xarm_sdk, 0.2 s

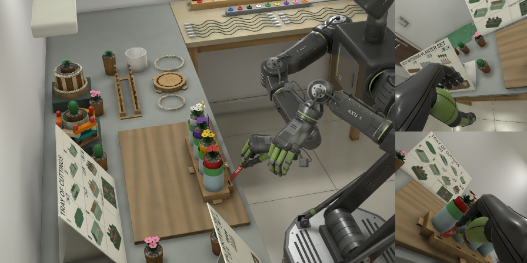R 493 174 129, 55 -21 -81, 81 -7 58, 0, tips 15 40 125, 16 54 126, 6 45 64, -10 42 57, -22 41 52. L 431 362 275, 0 0 -100, -90 -43 0, 66, tips 15 -6 125, 21 -87 126, 4 -88 126, -12 -88 122, -27 -89 109. Base. Camera 873 1548 1301, -14 -80 -59, -98 20 -4
right.set_servo_cartesian([493.0, 173.6, 129.4, 144.4, 7.5, 79.6])
right.set_gripper_position(0)
right.move_thumb(14.7, 40.3, 125.0)
right.move_index(16.2, 53.6, 126.2)
right.move_middle(6.4, 44.9, 64.0)
right.move_ring(-10.0, 42.0, 57.4)
right.move_little(-21.6, 40.9, 52.1)
left.set_servo_cartesian([430.5, 362.0, 275.1, -179.8, 0.2, -64.7])
left.set_gripper_position(588)
left.move_thumb(15.3, -6.0, 124.5)
left.move_index(21.2, -87.2, 125.8)
left.move_middle(3.6, -87.7, 125.8)
left.move_ring(-12.4, -88.0, 122.0)
left.move_little(-27.4, -89.4, 109.2)
base.move(0.0, 0.0, 0.0)

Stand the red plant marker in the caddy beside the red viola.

right.set_servo_cartesian([492.5, 173.8, 128.2, 144.2, 7.2, 79.6])
right.move_thumb(16.5, 48.8, 122.5)
right.move_index(18.2, 44.8, 123.2)
right.move_middle(6.4, 45.0, 63.9)
right.move_ring(-10.5, 41.4, 57.9)
right.move_little(-21.2, 40.5, 52.3)
left.set_servo_cartesian([430.6, 362.1, 275.1, -179.7, 0.1, -64.7])
left.move_thumb(15.3, -5.2, 124.5)
left.move_index(21.2, -87.1, 125.8)
left.move_middle(3.6, -87.8, 125.8)
left.move_ring(-12.4, -88.2, 122.0)
left.move_little(-27.3, -89.3, 109.2)
